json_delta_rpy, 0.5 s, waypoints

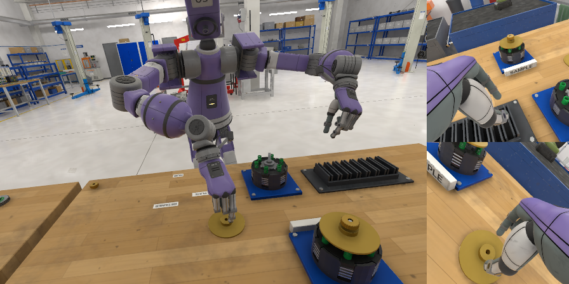R 630 -117 48, 0 0 -100, 100 9 0, 31, tips 15 15 124, 15 78 125, 6 44 74, -10 40 66. L 538 260 168, -7 -37 -93, -99 17 0, 11, tips 15 -28 124, 15 -66 126, 6 -43 74, -10 -40 66. Base. Camera 1045 -217 440, -89 18 -41, 24 97 -9

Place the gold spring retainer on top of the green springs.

{"right": {"position": {"x": -0.8, "y": 0.0, "z": -29.5}, "rotation": {"roll": 0.0, "pitch": -0.1, "yaw": 0.0}, "thumb": {"thumb_x": 0.1, "thumb_y": 0.0, "thumb_z": 0.0}, "middle": {"middle_x": 0.1, "middle_y": -0.5, "middle_z": -0.4}, "ring": {"ring_x": 0.0, "ring_y": 0.1, "ring_z": -0.2}}, "left": {"position": {"x": -0.1, "y": -0.1, "z": -0.1}, "grip": 0.11, "thumb": {"thumb_x": 0.0, "thumb_y": -0.1, "thumb_z": 0.0}, "index": {"index_x": -0.2, "index_y": 0.1, "index_z": 0.0}, "middle": {"middle_x": -0.1, "middle_y": -0.2, "middle_z": 0.3}, "ring": {"ring_x": 0.0, "ring_y": 0.1, "ring_z": -0.3}}}
